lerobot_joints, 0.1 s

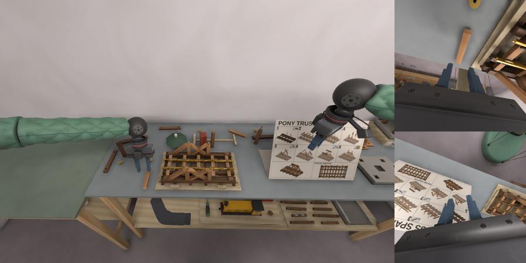R joints 116 82 -119 131 91 -86 16, 542 -428 1162, 0 0 -100, -54 84 0, 30. L joints 80 58 -104 119 95 -82 -116, 548 262 965, -38 -3 -92, 7 -100 1, 36. Torso joints 831. Base. Head 1 43. Camera 144 0 1595, 73 2 -69, 3 -100 0
{"right_j1.pos": 116.4, "right_j2.pos": 82.0, "right_j3.pos": -118.9, "right_j4.pos": 131.3, "right_j5.pos": 90.6, "right_j6.pos": -85.7, "right_j7.pos": 15.6, "right_grip.pos": 27, "left_j1.pos": 80.0, "left_j2.pos": 58.0, "left_j3.pos": -104.2, "left_j4.pos": 119.1, "left_j5.pos": 94.8, "left_j6.pos": -82.0, "left_j7.pos": -116.4, "left_grip.pos": 33, "t1.pos": 830.8, "forward.pos": 0.0, "left.pos": 0.0, "turn_left.pos": 0.0, "pan.pos": 1.4, "tilt.pos": 43.0}

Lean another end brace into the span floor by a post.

{"right_j1.pos": 116.5, "right_j2.pos": 82.0, "right_j3.pos": -118.9, "right_j4.pos": 131.4, "right_j5.pos": 90.7, "right_j6.pos": -85.7, "right_j7.pos": 15.6, "right_grip.pos": 27, "left_j1.pos": 79.9, "left_j2.pos": 57.5, "left_j3.pos": -105.8, "left_j4.pos": 118.5, "left_j5.pos": 93.3, "left_j6.pos": -80.7, "left_j7.pos": -117.7, "left_grip.pos": 33, "t1.pos": 830.1, "forward.pos": 0.0, "left.pos": 0.0, "turn_left.pos": 0.0, "pan.pos": 1.3, "tilt.pos": 42.9}
